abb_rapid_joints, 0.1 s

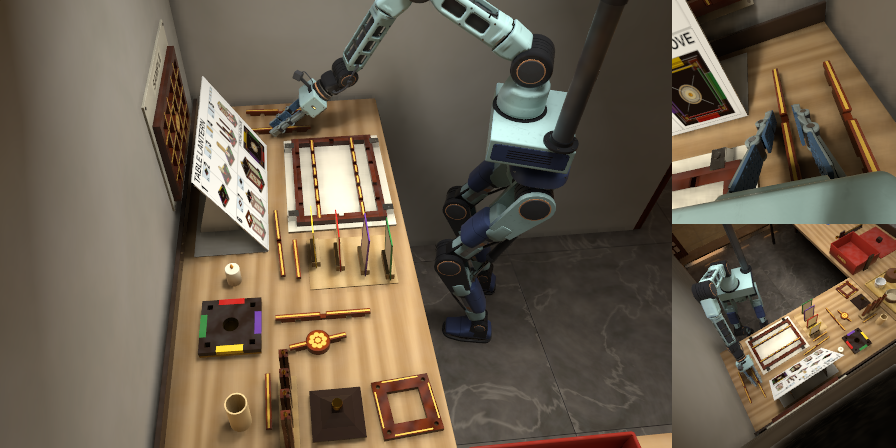R joints 3 56 4 97 143 24 19, 738 69 24, 72 26 -65, 33 -94 -1, 30. Torso joints 369. Base. Camera 203 1422 1173, 16 -65 -74, -97 -24 0
MoveAbsJ [3.2,55.5,3.5,97.2,143.3,24.2,18.8], vmax, fine, tool0;
g_MoveTo 30.4;
Set_torso [369.1];
Set_base [0.0,0.0,0.0];

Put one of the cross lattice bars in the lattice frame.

MoveAbsJ [3.2,55.4,3.4,97.4,143.3,24.3,18.8], vmax, fine, tool0;
g_MoveTo 0.4;
